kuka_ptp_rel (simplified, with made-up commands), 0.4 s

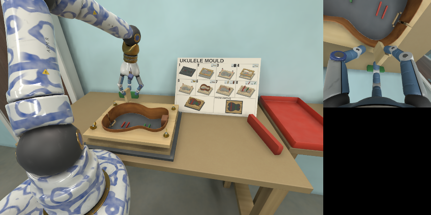R joints -36 28 -51 101 38 66 -112, 517 33 161, 4 22 -98, 11 97 22, 47, tips 0 -39 147, 26 12 150, -26 12 150. Torso joints 500. Base. Camera -117 -280 463, 84 20 -51, 21 -98 -4

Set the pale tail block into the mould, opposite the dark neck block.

PTP_REL {A1 -12.29, A2 -10.81, A3 -1.43, A4 16.02, A5 -5.97, A6 -9.86, A7 1.47}
GRIP(32.5)
